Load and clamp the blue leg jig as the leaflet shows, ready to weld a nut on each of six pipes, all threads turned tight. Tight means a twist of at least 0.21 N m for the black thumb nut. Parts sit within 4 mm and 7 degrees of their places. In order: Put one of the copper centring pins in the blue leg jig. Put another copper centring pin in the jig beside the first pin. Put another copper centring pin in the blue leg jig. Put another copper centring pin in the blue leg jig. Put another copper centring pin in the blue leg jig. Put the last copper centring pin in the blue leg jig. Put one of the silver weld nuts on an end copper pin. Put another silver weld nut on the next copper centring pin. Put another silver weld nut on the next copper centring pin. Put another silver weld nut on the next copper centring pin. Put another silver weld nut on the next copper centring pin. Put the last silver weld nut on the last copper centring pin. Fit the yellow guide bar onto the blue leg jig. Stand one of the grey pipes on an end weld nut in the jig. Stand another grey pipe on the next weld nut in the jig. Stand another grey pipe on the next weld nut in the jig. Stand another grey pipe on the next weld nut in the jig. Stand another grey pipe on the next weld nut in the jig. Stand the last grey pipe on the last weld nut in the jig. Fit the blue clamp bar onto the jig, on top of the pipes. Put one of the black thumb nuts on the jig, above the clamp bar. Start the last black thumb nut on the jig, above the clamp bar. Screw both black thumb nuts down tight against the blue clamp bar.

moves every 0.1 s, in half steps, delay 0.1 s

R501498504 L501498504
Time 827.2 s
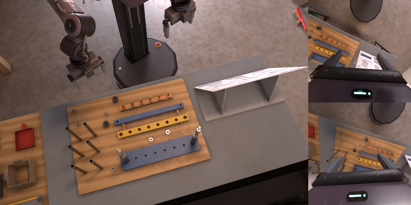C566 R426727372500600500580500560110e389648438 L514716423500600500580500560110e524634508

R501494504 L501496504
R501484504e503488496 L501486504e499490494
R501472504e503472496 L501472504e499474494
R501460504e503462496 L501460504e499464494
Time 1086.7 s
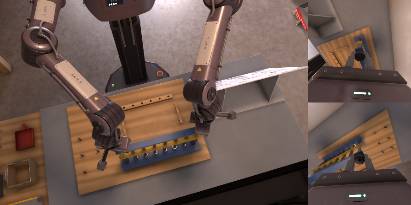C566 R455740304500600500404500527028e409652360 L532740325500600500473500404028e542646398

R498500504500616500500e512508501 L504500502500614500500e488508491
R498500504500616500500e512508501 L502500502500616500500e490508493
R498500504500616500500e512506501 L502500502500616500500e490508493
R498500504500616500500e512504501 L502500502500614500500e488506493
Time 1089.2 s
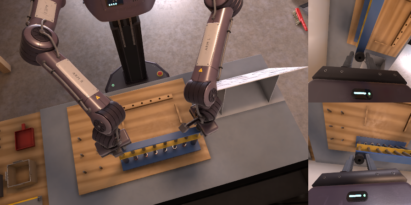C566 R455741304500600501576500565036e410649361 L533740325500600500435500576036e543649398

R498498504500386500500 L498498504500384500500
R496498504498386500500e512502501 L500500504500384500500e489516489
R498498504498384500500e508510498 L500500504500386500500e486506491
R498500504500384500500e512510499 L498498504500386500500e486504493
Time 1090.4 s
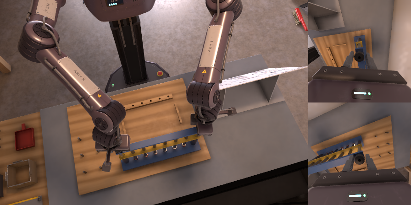C566 R455741304500600500403500475036e411647362 L533740325500600500525500403036e544652398

R500500504500386500500e510506501 L500500506500386500500e486504493
R498500504500384500500e510506499 L498498504500386500500e484504493
R498498504500384500500e508508498 L498498504500386500500e488510493
R498498504500386500500e508508498 L500498506500384500500e488508493
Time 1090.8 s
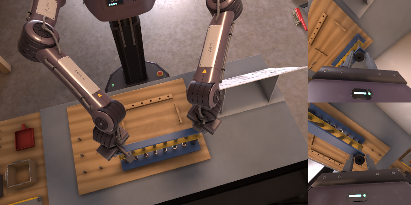C566 R455741304500600500449500414036e411647362 L533740325500600500586500448036e544652398

R498500504500386500500e510508499 L500500506500384500500e488506495
R498500504500384500500 L498498504500384500500e486504493
R498498504500390500464 L498498504500390500464e488508493
R500496504500422500500e516496503 L500498504500420500500
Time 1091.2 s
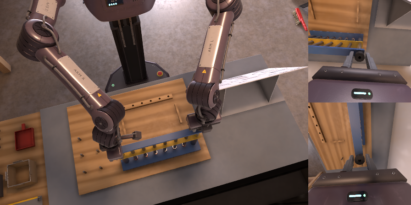C566 R455741304500600500534500406036e411646362 L533740325500600500594500534036e544652397

R500498504500456500500 L500500506500454502500
R498500504500482500500 L500500504500480500500
L500498504500494500500
R498498504500500500500
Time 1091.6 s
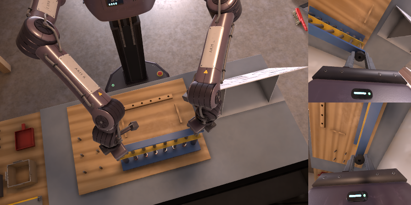C566 R455741304500600500560500420029e411644362 L533740325500600500579500562029e544654397

hold
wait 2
R500498504500550500500e504528494 L500498504500550500500
R500498504500600500500 L500498504500600500500
R498498504500614500500 L500498504498614500500e482478495
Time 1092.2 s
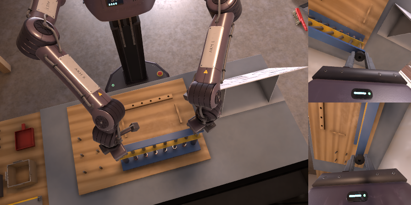C566 R455741304500600500547500412029e411646362 L533740325500600500587500549029e544653397

R498498504500616500500 L500498504498614500500
R498498504500616500500 L500498504500616500500
R498498504500614500500 L500498504500616500500
R498498504500614500500e510510499 L500498504498616500500e490502495
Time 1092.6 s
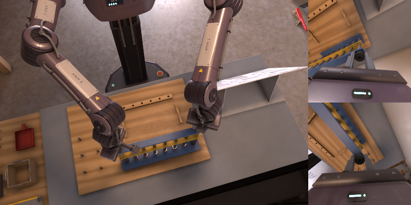C566 R455741304500600500461500408029e409652360 L533740325500600500593500463029e542647398

R498498504500616500500e512502501 L502498504500614500500e494512496
R498498504500616500500e512504501 L502498504500614500500e490510493
R498498504500616500500e512504501 L502498504500616500500e490506495
R498498504500616500500e514504501 L502498504500616500500e488506493
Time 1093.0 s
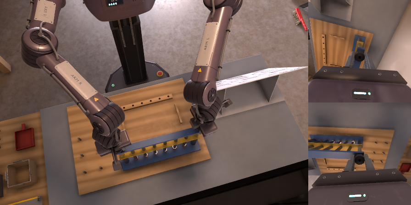C566 R455741304500600500401500483029e409652360 L533740325500600500518501402029e541647398

R498498504500616500500e514504501 L502498504500614500500e488506493
R498498504500616500500e512506501 L502498504500616500500e492510494
R498498504500614500500e512508501 L502498502500616500500e492510494
R498498504500616500500e514506501 L502498502500616500500e490508493
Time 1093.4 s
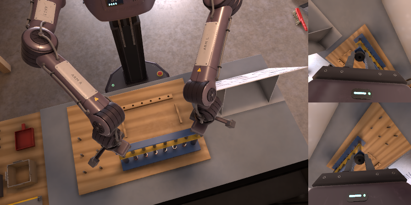C566 R455741304500600500425500566029e409653360 L533740325500600501435500424029e542647398

R498498504500616500500e514504501 L502498502500616500500e490506495
R498498504500616500500e514506501 L502498502500616500500e490504495
R500498504500616500500e514508501 L500498502500614500500e492508496
R500498504500616500500e514506501 L500498502500616500500e492510494
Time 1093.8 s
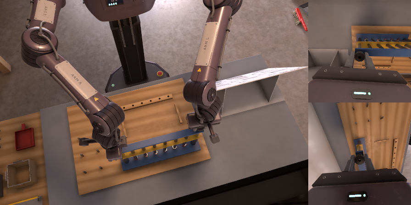C566 R455741304500600500505500600029e409653360 L533740325500600500400500503029e541647398

R500498504500616500500e514504501 L500498502500616502500e492508494
R500498504500616500500e514506501 L500498502500616502500e490506493
R498498504500616500500e512508501 L500498502500616500500e490504495
R498498504500614500500e512506501 L500498502500616500500e490504495
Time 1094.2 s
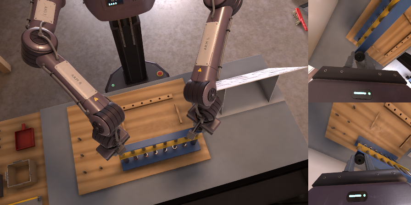C566 R455741304500600500581500559029e409653360 L533740325500600500440500580029e542647398

R498498504500608500510 L498498502500610502510
R498498504500578500507 L498498504500582502507
R498498504500544500500e512506501 L498498504500550500500
R500498504500520500500 L500498504500522500500
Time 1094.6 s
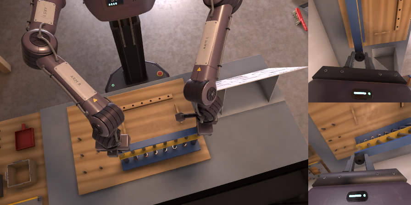C566 R455741304500600500600500494029e408654360 L533740325500600500507500600032e541644398

R500498506 L500500504500506500500
hold
hold
hold
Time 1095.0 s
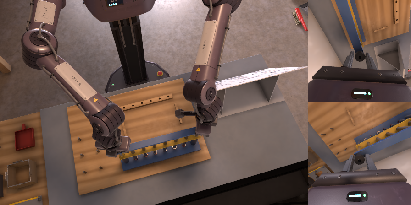C566 R455741304500600500599500488036e409654360 L533740325500600500513500599036e540644398

hold
R498498504500450500500 L498498504500450500500
R498498504500400500500 L500498504500400500500
R500498504500386500500 L502500506500386500500
R500500506500386500500e520480505 L502498506500386500500
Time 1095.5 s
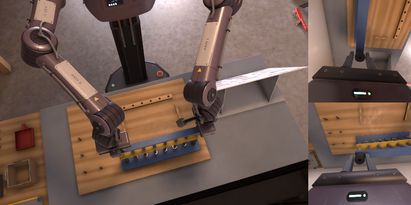C566 R455741304500600500593500536036e409652360 L533740325500600500465500594036e541647398

R498498504500384500500 L500498504500384500500
R498498504500384500500 L498498504500384500500
R498500504500384500500e514502501 L498500506500384500500e490518493
R498498504500384500500e510510499 L500500504500384498500e486506493
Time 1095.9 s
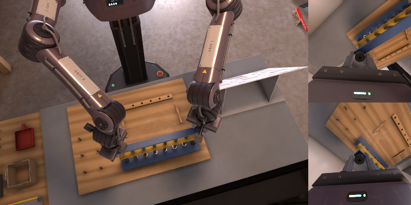C566 R455741304500600501530500595036e411647361 L533740325500600500405500531036e544652397

R496500504500384500500e510510499 L500498504500384498500e484506491
R498498504500386500500e512506501 L498498506500386500500e488506493
R498498504500386500500e512506501 L498498506500386500500e488506493
R500498504500384500500e510506501 L500498504500384500500e486506493
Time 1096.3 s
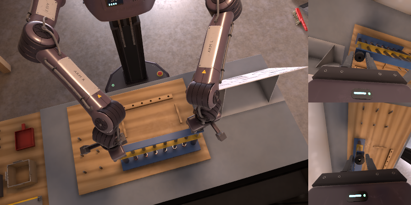C566 R455741304500600501435500576036e411647361 L533740325500600500423500437036e544652397

R498500504500384500500e510506501 L500500504500384500500e488506493
R498498504500384500500e510508501 L500498504500384500500e488506493
R500498504500386500500e510508499 L500498504500384500500e486508495
R498498504500386500500e508510498 L500498506500384500500e488506493
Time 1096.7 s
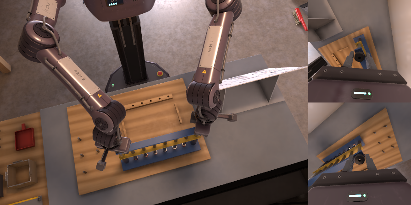C566 R455741304500600500400500498036e411647362 L533740325500600500501500400036e543652397

R498498504500384500500e508510498 L500498506500386500500e488508493
R498500504500384500500e510508499 L498500506500386500500e488508495
R500500504500384500500e510508501 L498500506500384500500e488506493
R500498504500384500500e510506501 L500498504500384500500e486504493
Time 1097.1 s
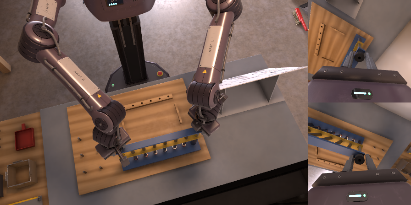C566 R455741304500600500440500420036e411647361 L533740325500600500579500438036e544652398

R498498504500386500500e510506501 L500498504500384500500e488506493
R498498504500386500500e510506499 L498498504500384500500e488506495
R498498504500384500500e512506499 L500498506500384500500e488508493
R498500504500390500464 L500500506500390500464
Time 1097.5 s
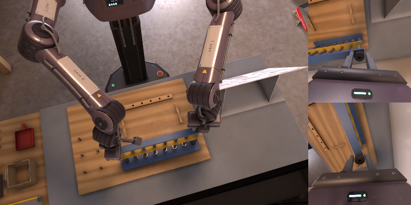C566 R455741304500600500524500403036e410647361 L533740325500600500597500523036e544652397

R498500504500418500500 L500500504500418500500
R500498504500450500500 L500498504500452500500
R500496504500476500500 L498498506500478500500
hold
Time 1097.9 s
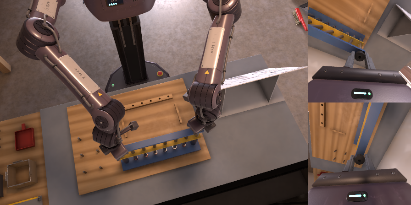C566 R455741304500600500563500422029e411644362 L533740325500600500579500562029e544655397

hold
hold
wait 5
R500496506500550500500 L498498506500550500500e482490493
R500496506500600500500 L498498506500600500500
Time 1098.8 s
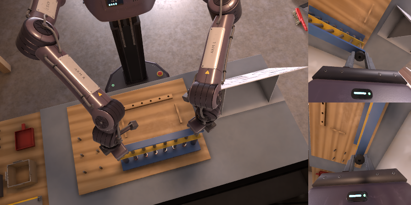C566 R455741304500600500559500419029e411645362 L533740325500600500582500557029e544654397

R500496504500614498500 L498498506500614500500
R500496504500616498500 L500498506500614500500
R500496504500616500500 L500498506500614500500e480482495
R500496504500616500500 L500498506500616500500
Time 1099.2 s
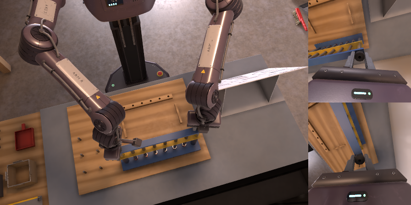C566 R455741304500600500475500403029e409651360 L533740325500600500596500474029e543649398

R500496504500616500500e508516498 L502498506500616500500e482496493
R498496504500614500500e512506501 L502498506500614500500
R498496504500616500500e512504501 L502498506500614500500e488506493
R498496504500616500500e512502501 L502498506500616500500e492514494
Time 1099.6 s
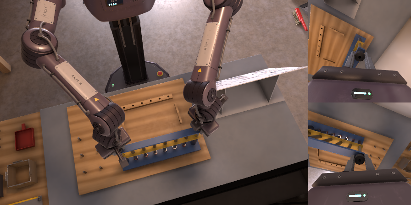C566 R455741304500600500409500459029e409653360 L532740325500600500539500408029e542646398

R498496504498616500500 L504498504500616500500e490510493
R498496504498616500500e512506501 L504498504500614500500e490508493
R498496504500616500500e516498501 L504498504500614500500e488508493
R500496504500614500500e514502501 L504498502500616500500e488510493
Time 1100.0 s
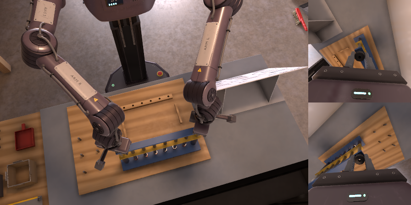C566 R455741304500600500411500545029e409652360 L532740325500600500454500411029e542647398

R500496506500616500500e512508501 L504498502500616500500e490510493
R498496506500616500500e512506501 L502498502498614500500e490508493
R498496506500614500500e512502501 L502498500498614500500e488506493
R498496506500616500500e512504501 L502498500498616500500e488506493
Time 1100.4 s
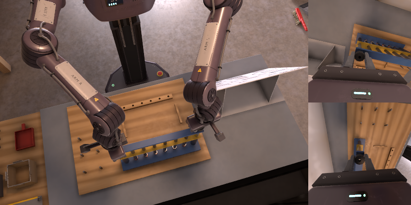C566 R455741304500600500479500598029e409653360 L533741326500600501402500481029e542647398

R500496506500616500500e512508501 L500498500498616500500e490508493
R500496506500616500500e512506501 L500498500498616502500e492510494
R500496506500616500500e512502501 L500498500498616502500e492508494
R500496506500614500500e512502501 L498498502500616502500e490508493
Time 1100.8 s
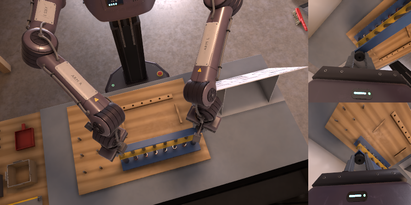C566 R455741304500600500564500577029e409653360 L533741325500600500424500565029e542647398

R500496506500614500500e512504501 L498498502500616500500
R498496506500610500510e512504501 L498498502500610502510
R498496506500582500507 L498498502500580502507
R500496506500552500500 L498498504500546500500
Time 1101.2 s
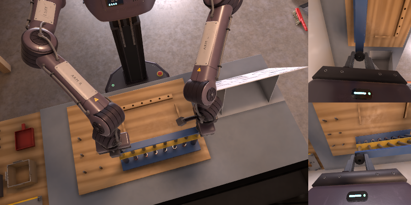C566 R455741304500600500600500505029e409653360 L533741325500600500497500600029e541644398

R500496506500526500500 L498498504500520500500
R498498504
hold
hold
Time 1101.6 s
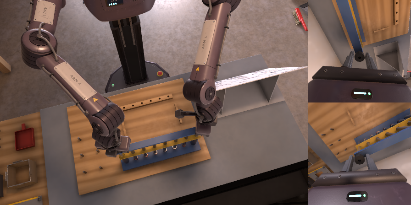C566 R455741304500600500599500488036e409654360 L533741325500600500511500599036e540643398

hold
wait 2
R498498504500450500500 L498498504498450500500e502530492
R498500504500400500500 L500498504500402500500
R500498504500386500500 L502500506502386500500
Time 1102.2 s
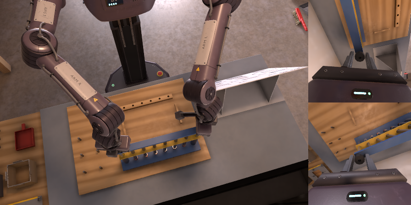C566 R455741304500600500599500515036e409652360 L532740325500600500484500599036e542647398

R500498504500386500500e518476507 L500500504500384500500
R498498504500386500500 L498500504500384500500
R498498506500384500500e516494503 L500498506500386500500
R498498506500384500500e510504501 L500498506500386498500e490514493
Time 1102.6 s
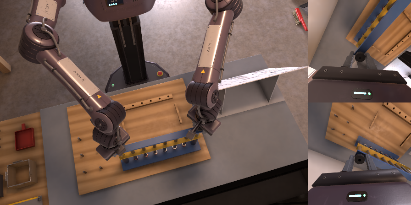C566 R455741304500600501560500580036e411647361 L533741325500600500419500559036e543651397

R496500504500386500500e510508501 L500500506500384498500e486504491
R498500502500384500500e512508499 L496498504500384500500e486506495
R498500504500384500500e510510499 L500498504500384500500e486508493
R498498506500386500500e510510499 L500498504500384500500e486504493
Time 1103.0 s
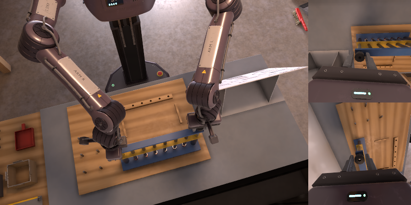C566 R455741304500600500464500593036e411647361 L533741325500600500407500464036e544653397

R498498504500386500500e510508499 L500498504500386500500e488506495
R500498504500384500500e512508501 L500498506500386500500e488510491
R500498504500384500500e512506501 L500500506500384500500e488508493
R500498504500384500500e510506501 L498500504500384500500e488502493
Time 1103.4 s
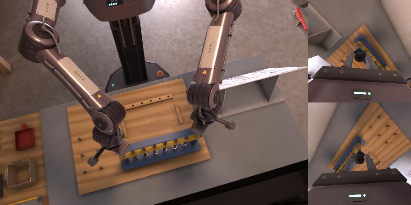C566 R455741304500600500405499531036e411647361 L533741325500600500470500405036e544653397

R498498504500384500500e510506501 L498498504500384500500e488504493
R498500504500386500500e510506501 L500498506500384500500e488508493
R498498504500386500500e510508499 L500498506500386500500e486508493
R498498504500384500500e510508499 L500498504500386500500e488506493
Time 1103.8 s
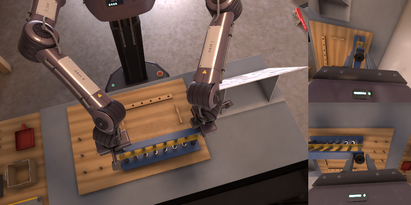C566 R455741304500600500416500446036e411647361 L533741325500600500556500417036e544653397

R498500502500384500500e510508499 L500500504500384500500e488506495
R498500504500384500500e510508501 L498500506500384500500e488508491
R498498504500386500500e512506501 L498498506500384500500e488508491
R498496504500386500500e512504501 L500498506500384500500e488506493
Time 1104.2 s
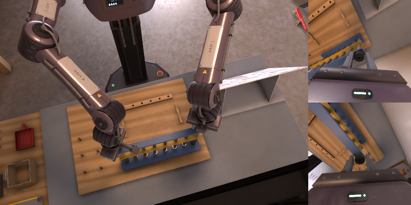C566 R455741304500600500490500400036e410647361 L533741325500600500600500491036e544653397

R500498504500390500464 L500498504500392500464
R500500504500418500500 L500498504500424500500
R498498504500450500500 L500500506500460500500
R498498504500476500500 L498500506500484500500e486500493
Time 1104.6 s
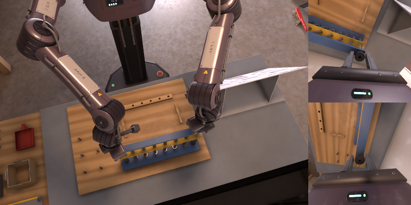C566 R455741304500600500557500418036e411644362 L533741325500600500583500556036e544655397

L498498504
hold
hold
hold
hold
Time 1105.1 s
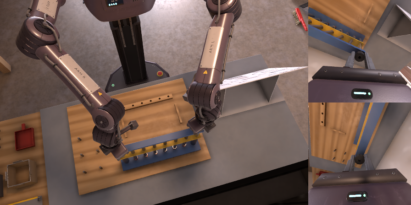C566 R455741304500600500563500422028e411644362 L533741325500600500580500559028e544654397

hold
hold
R498500504
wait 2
R498500504500546500500 L500498504500546500500
R498500504500592500500 L500498504500592500500
R498500504500606500500 L500498504500606500500
R498500504500608500500 L500498504500606500500
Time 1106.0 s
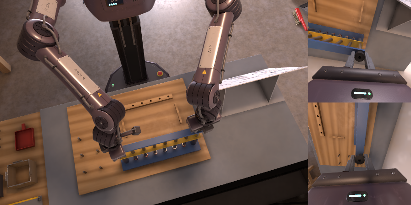C566 R455741304500600500522500403028e410648361 L533741325500600500598500518028e543651397

R498500504500608498500 L500498506500608500500e484480497
R498500504500608498500 L500498506500608500500
R498500504500606500500 L500498506500606500500e488498495
R498500504500608500500e510514499 L500498504500606500500e488510493
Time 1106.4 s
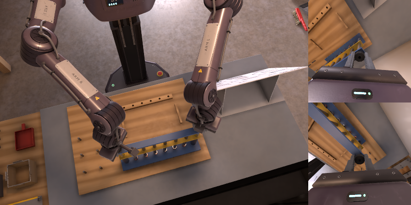C566 R455741304500600500443500418028e409653360 L533741325500600500579500439028e542647398

R498500506500608500500e510504501 L502498504500606500500e488508493
R498500506500608500500e510504501 L502498504500608500500e490508493
R498500506500608500500e510506501 L502498504500608500500e490510493
R498500506500608500500e510506501 L502498504500608500500e490510493
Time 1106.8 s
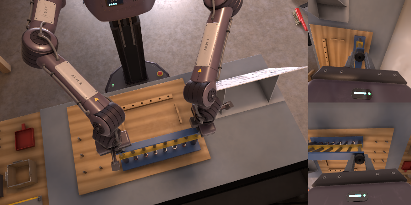C566 R455741304500600500401500487028e409653360 L532741325500600500509500400028e542648398

R498500506500606500500e510504501 L502498504500606500500
R498500506500606500500e510504501 L502498504500606500500e484504491
R498500506500608500500 L502498502500608500500e488514491
R498500506500608500500e510508501 L502498502500608500500e488512491
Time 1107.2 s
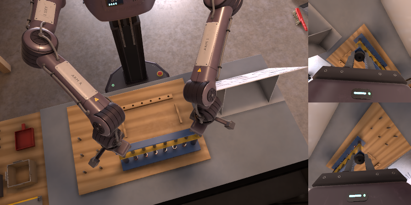C566 R455741304500600500417500556028e409653360 L533741325500600500441500419028e542647398

R498500504500608500500e512500501 L502498502500606500500e488508493
R498500504500608500500e512504501 L502498502500606500500e490510493
R498500504500608500500e510506501 L500498502500608500500e488508493
R498500504500608500500e512504501 L500498502500608500500e488506493
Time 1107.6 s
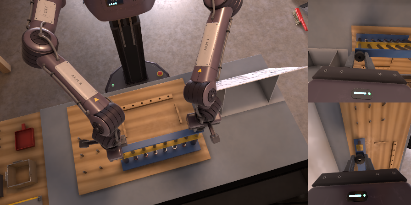C566 R455741304500600500486500599028e409653360 L533741325500600500401500489028e542648398

R498500504500608500500 L500498502500608500500e488506493
R498500504500606500500e512508501 L500498502500602500500e492510494
R498500504500580500500 L500498502500578500500
R500500504500550500500e514504501 L500498504500552500500
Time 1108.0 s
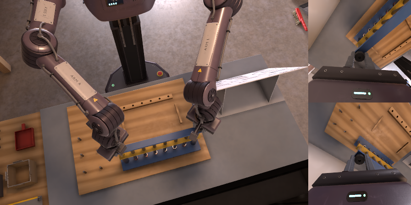C566 R455741304500600500567500574029e409653360 L533741325500600500428500569029e542648397

R498500504500540500500 L500498504500540500500e492506496
R500498504500490500500 L500498504500490500500e490510493
hold
hold
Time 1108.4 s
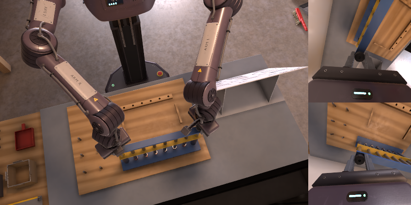C566 R455741304500600500576500565029e409653360 L533741325500600500438500578030e542647397

hold
hold
L498498502500540500500e490510493
L498498502500582500500
